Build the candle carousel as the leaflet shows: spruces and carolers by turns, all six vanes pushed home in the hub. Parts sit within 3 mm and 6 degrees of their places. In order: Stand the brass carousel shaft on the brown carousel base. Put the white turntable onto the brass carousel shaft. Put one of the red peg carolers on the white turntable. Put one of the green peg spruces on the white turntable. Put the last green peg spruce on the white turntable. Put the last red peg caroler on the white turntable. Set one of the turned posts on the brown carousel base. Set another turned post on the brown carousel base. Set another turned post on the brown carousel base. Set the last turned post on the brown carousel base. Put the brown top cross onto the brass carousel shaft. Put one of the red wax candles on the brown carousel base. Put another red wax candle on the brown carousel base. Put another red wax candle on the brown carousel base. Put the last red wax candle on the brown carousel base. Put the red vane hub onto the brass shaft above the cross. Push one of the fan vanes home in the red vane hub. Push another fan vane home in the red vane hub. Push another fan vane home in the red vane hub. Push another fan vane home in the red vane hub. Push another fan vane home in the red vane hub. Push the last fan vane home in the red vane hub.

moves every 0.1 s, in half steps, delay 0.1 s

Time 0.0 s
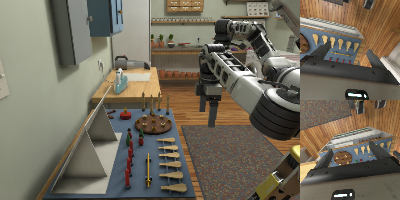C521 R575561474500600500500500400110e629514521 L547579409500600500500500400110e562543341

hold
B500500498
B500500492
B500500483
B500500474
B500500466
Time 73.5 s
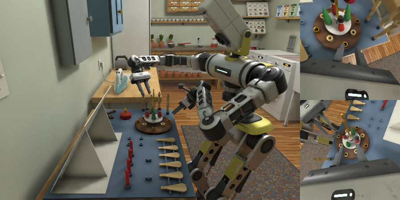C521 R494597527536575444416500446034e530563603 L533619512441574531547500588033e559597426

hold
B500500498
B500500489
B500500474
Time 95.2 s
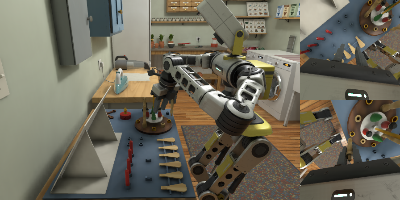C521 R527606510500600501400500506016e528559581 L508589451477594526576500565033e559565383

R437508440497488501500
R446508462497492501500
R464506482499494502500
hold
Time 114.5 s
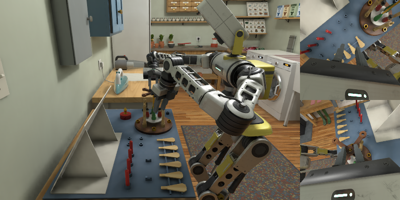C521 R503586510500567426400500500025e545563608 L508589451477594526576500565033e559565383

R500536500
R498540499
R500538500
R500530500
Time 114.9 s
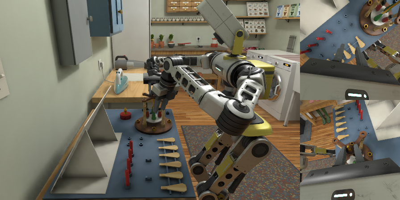C521 R503595510500567426400500499025e546567608 L508589451477594526576500565033e559565383

R500522500
R500520500
R500518500
hold
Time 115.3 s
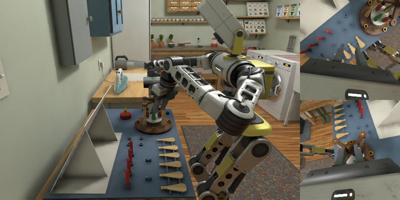C521 R503600510500567426400500499025e547569608 L508589451477594526576500565033e559565383

hold
R500502500500500500515
R500502500500500500514
hold
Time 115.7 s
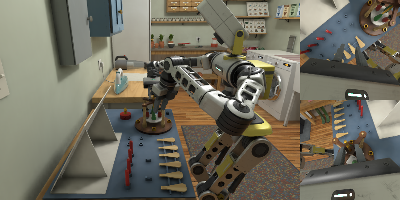C521 R503600510500567426400500499040e547569608 L508589451477594526576500565033e559565383

hold
R501498503 L498502499
R502490518 L485514494495502496500
R502484535e518488520 L467530490490506492500
R500482551e526482527 L448546485486510491500
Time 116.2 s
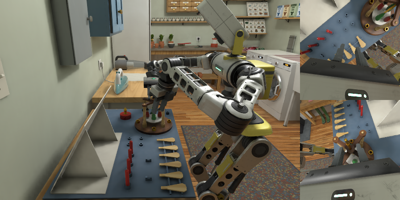C521 R504598513500567426400500500039e549568610 L505592450481595524577500564033e557566384

R505484562 L436558478483510489500
R510498574503500499500 L426566474479512488500
R517518585504498500500 L424568474478512485500
R519526591506498500500 L426566474480512486500
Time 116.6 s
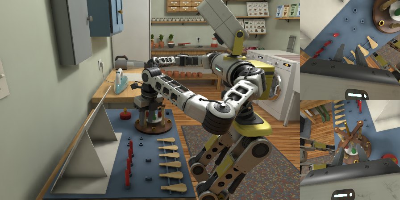C521 R505598529500568427400500499039e558566618 L490606445492599511582500557033e547570393

R519526586506500500500 L432560476481512488500
R514520565504500500500 L446546479486510492500
R509516544503500499500 L463530486489506496500
R505508521 L481514493
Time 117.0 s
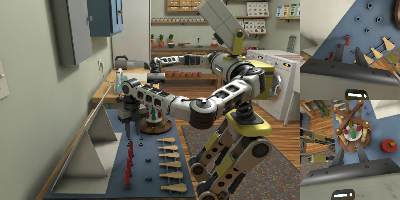C521 R508602542500570429400500499039e566565622 L479615441500600502586499551033e541570401

R502502507 L494504500
L498500499
hold
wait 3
L500514500
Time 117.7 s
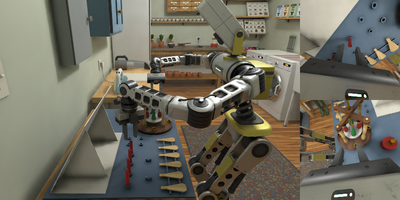C521 R508603544500571429400500499039e568565623 L478617440500600500586500551033e539570403

L500528500
L501538498
L501538498
L500532500
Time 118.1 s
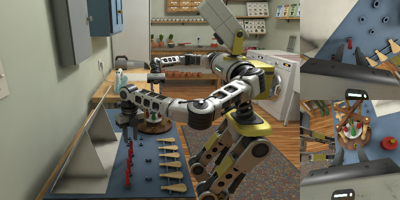C521 R508603544500571429400500499039e568565623 L478622440500600500586500551033e540572403

L500526500
L500514500
hold
hold
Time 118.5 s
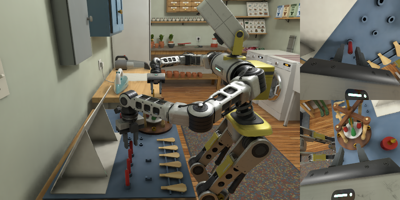C521 R508603544500571429400500499039e568565623 L478627440500600500586500551033e540575403

L500500500500500500467
hold
hold
hold
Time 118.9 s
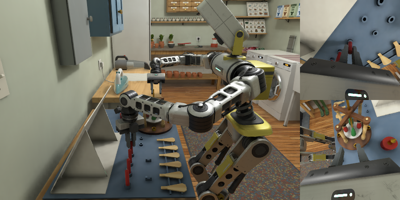C521 R508603544500571429400500499039e568565623 L478627440500600500586500551013e540575403

L500496500
L500478500
L500456500500498500500
L500432500500492500500
L499418502500484500500
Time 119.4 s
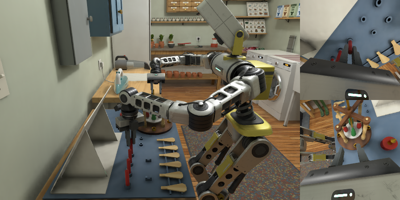C521 R508603544500571429400500499039e568565623 L478621440500600500586500552012e540571403

L499406508500474500500
L502404522500466500500e485452511
L504426551500462500500e477454526
L506456581501462498500e471460543
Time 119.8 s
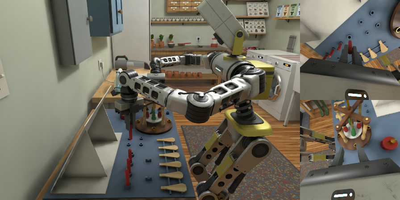C521 R508602544500571429400500499039e568565623 L478601443499600500573501568012e536562405

L506484603501464498500e469470554
L507494612500464500500
L509500612500464500500
L509502612500466500500
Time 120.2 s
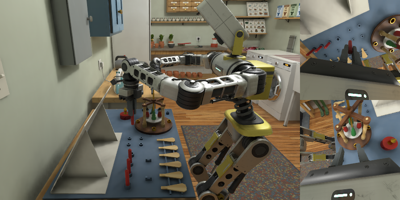C521 R508603544501571429400500499039e568565623 L479598465500600500552500585012e530558419

L507512612500466500500
L507520612500464500500
L507534607502462501500
L506546603502464501500
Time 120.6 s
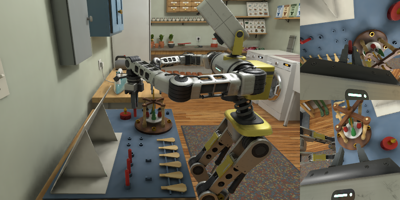C521 R508603544500571429400500499039e568565623 L480601489500600500528500596012e525559437

L508558593500466500500
L506558581500468500500
L505550562501476503500
L502532541501484503500
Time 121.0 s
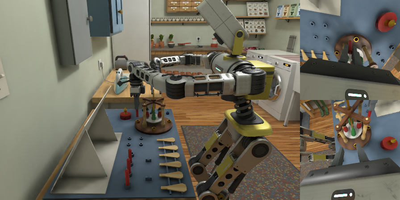C521 R508603544500571429400500499039e568565623 L481612508501600500504500600012e526564452

L501516520
hold
hold
hold
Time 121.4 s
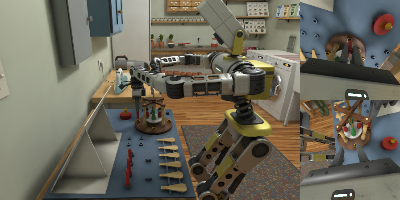C521 R508603544500571429400500499039e568565623 L481616511500600500499500600012e526565455

L500500500
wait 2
L499510497
L499520497
L499524497
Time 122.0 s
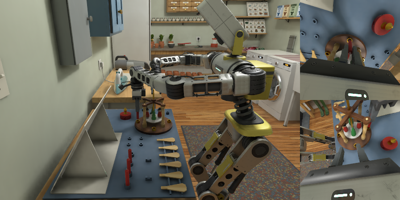C521 R508603544500571429400500499039e568565623 L481618511500600500499500600012e526566455

L498522499
L498520499
L500518500
hold
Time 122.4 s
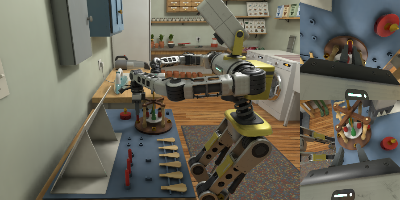C521 R508603544500571429400500499039e568565623 L481622511500600500499500600012e527568455

L500504500
hold
hold
L500502500498500499515
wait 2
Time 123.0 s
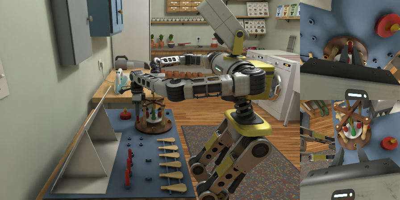C521 R508603544500571429400500499039e568565623 L481622511500600500499500600026e527568455

hold
L494490500
L483472500
L474454501
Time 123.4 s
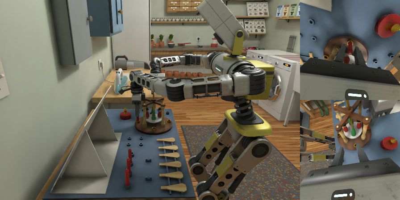C521 R508603544500571429400500499039e568565623 L480621511500600499499501600027e527566457

L471444502501500503500
L474432501501502503500
L483418500500504504500
L491418479500504506500
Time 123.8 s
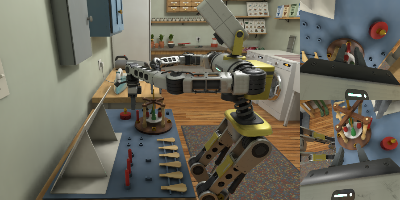C521 R508603544500571429400500499039e568565623 L475610511499600500500500600027e527560460

L497432445499506508500
L498458414502506507500
L501482396502506507500
L501498389502504507500
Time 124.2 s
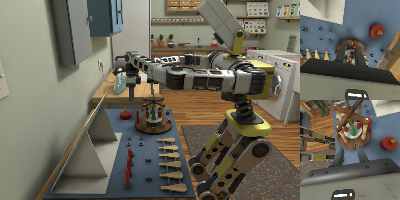C521 R508603544500570429400500499039e568565623 L474595498493600501504500600027e525554441

L502502387500504506500
L502502387500506504500e521516399
L502500387500506504500e528516404
L502500387502506507500
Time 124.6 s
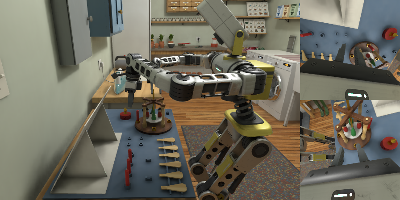C521 R508603544500570429400500499039e568565623 L475596474488599501508500600027e530558419

L501500389502506507500
L501502389500504506500
L501500389500504506500
L502500387502506507500
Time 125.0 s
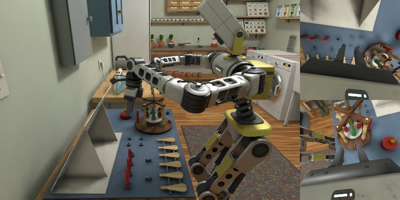C521 R508603544501570429400500499039e568565623 L476596450483598503512500599027e539559401

L502500387502506507500
L502500387500506506500
L501500389500506506500
L501500389502504507500
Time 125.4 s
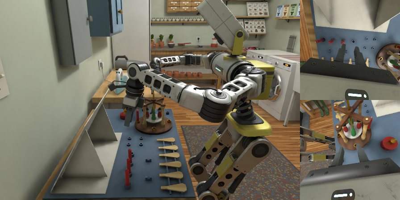C521 R508603544500570429400500499039e568565623 L477595426478597504517500599027e551560388

L501502389502504507500
L502514394501506509500
L501536400501506509500
L500560421501506509500
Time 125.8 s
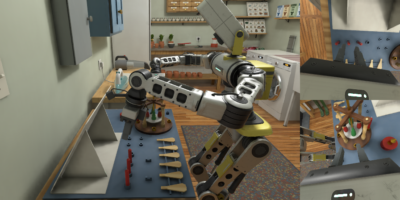C521 R508603544500570429400500499039e568565623 L477598403472596506521500598027e562561381

L500582449501506509500
L500582477502506507500
L499562491
L499536497
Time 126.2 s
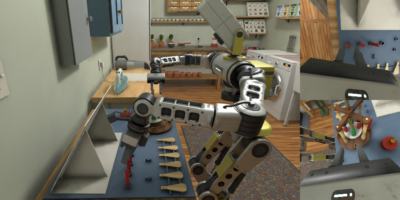C521 R508603544500571429400500499039e568565623 L477613394467594509525500597027e567566378

L500516500499500502500
hold
hold
hold
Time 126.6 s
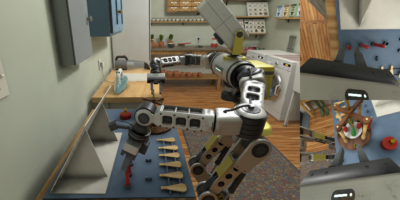C521 R508603544500571429400500499039e568565623 L477617394467594509525500597027e567566378

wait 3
L500514500500500500505
L500528500
L500538500
L500538500
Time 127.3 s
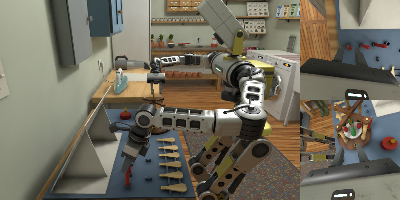C521 R508603544500571429400500499039e568565623 L477619394466594509525500597032e567567378

L499534502
L499526502
L500514500
hold
